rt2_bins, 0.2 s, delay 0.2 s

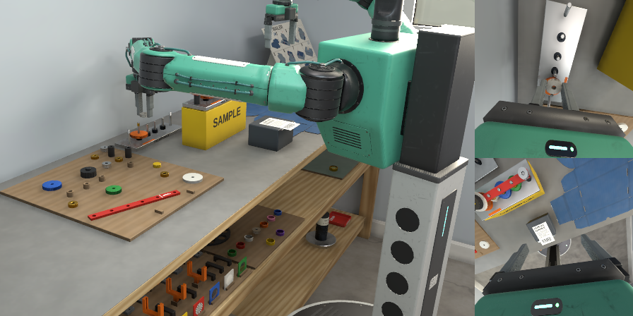R 489 -113 1185, 0 0 -100, 0 -100 0, 110. L 749 250 958, 0 0 -100, -97 -24 0, 31. Base. Camera -630 1278 1496, 63 -68 -38, -72 -69 3

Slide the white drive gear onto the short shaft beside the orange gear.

0 128 128 128 128 128 128 0 128 128 126 128 128 128 254 128 128 128
